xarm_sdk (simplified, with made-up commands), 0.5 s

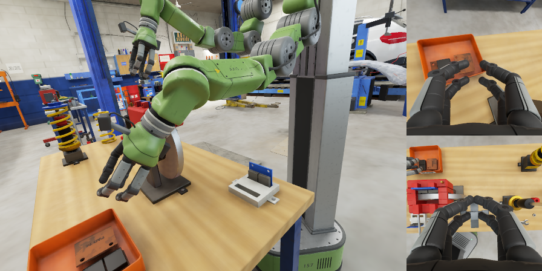R 615 137 350, 34 24 -91, 58 -82 0, 0, tips 19 -7 146, 18 6 146, -18 14 146, -18 -14 146. L 618 500 133, 70 2 -72, 27 -94 23, 18, tips 18 17 147, 18 -17 147, -18 -17 147, -18 17 146. Base. Camera 430 839 331, -2 -95 -32, -99 6 -11
right.set_servo_cartesian([614.5, 136.8, 349.7, -179.9, -24.9, 35.1])
right.set_gripper_position(0)
right.move_thumb(18.7, -7.4, 146.4)
right.move_index(18.4, 5.8, 146.1)
right.move_middle(-18.4, 14.3, 146.4)
right.move_ring(-18.4, -14.4, 146.4)
left.set_servo_cartesian([618.0, 500.0, 132.6, 162.1, -41.2, 28.0])
left.set_gripper_position(121)
left.move_thumb(18.4, 16.9, 146.7)
left.move_index(18.4, -17.1, 146.6)
left.move_middle(-18.4, -16.9, 146.9)
left.move_ring(-18.4, 17.1, 146.3)
base.move(0.0, 0.0, 0.0)

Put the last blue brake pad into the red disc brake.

right.set_servo_cartesian([614.9, 136.9, 349.6, -179.9, -24.9, 35.1])
right.move_thumb(18.7, -5.2, 145.7)
right.move_index(18.4, 2.4, 144.8)
right.move_middle(-18.4, 9.8, 145.0)
right.move_ring(-18.4, -9.6, 145.0)
left.set_servo_cartesian([519.2, 461.8, 128.5, 169.1, -40.7, 1.9])
left.move_thumb(18.4, 16.4, 147.0)
left.move_index(18.4, -17.2, 146.6)
left.move_middle(-18.4, -17.5, 146.8)
left.move_ring(-18.4, 16.4, 146.6)
base.move(0.1, 0.1, 0.0)
